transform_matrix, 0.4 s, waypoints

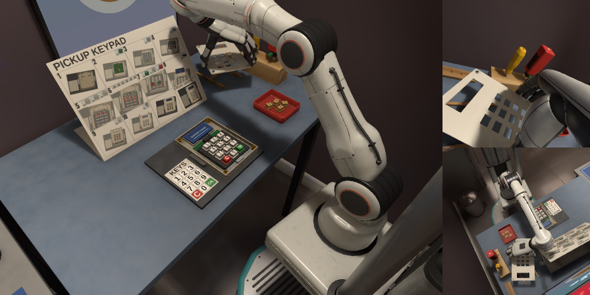R 703 -97 964, 5 -7 -100, -34 -94 5, 136, tips 21 -24 170, 30 139 178, 6 140 178, -17 140 173, -39 136 151. Base. Camera -52 531 1542, 54 -43 -73, -61 -79 1
matrix: 0.939 -0.340 0.051 0.703 -0.337 -0.939 -0.068 -0.097 0.071 0.046 -0.996 0.964; gripper: 0.136; thumb: 0.021 -0.024 0.170; index: 0.030 0.139 0.178; middle: 0.006 0.140 0.178; ring: -0.017 0.140 0.173; little: -0.039 0.136 0.151
base: 0.000 0.000 0.000

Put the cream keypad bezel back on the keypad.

matrix: 0.961 -0.271 0.058 0.681 -0.268 -0.962 -0.058 -0.092 0.072 0.041 -0.997 1.064; gripper: 0.128; thumb: 0.020 -0.016 0.172; index: 0.030 0.128 0.180; middle: 0.006 0.134 0.179; ring: -0.017 0.136 0.174; little: -0.039 0.136 0.152
